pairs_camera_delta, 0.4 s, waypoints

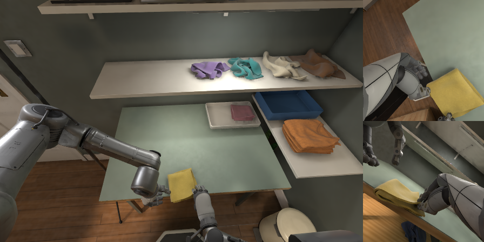R 66 333 743, -9 1 100, -11 -99 0, 0, tips 17 39 135, 25 53 135, 7 53 136, -11 52 132. L -79 325 700, 61 39 69, 76 -55 -36, 33, tips 15 -26 134, 25 -75 136, 7 -75 135, -11 -75 131. Base. Camera 1622, 0 -65 -76

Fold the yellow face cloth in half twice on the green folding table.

R: position x=+6 y=-2 z=+1 thumb thumb_x=+2 thumb_y=+15 thumb_z=-5 index index_x=-2 index_y=-8 index_z=-3 middle middle_x=-1 middle_y=-5 middle_z=-3 ring ring_x=+0 ring_y=+0 ring_z=+0 | L: position x=+0 y=+0 z=+0 rotation rx=+0.1 ry=-0.7 rz=+0.5 grip=+1 thumb thumb_x=+0 thumb_y=+0 thumb_z=+0 middle middle_x=+0 middle_y=+0 middle_z=+0 ring ring_x=+0 ring_y=+0 ring_z=+0 | base forward=+0 left=+0 turn_left=+0.0
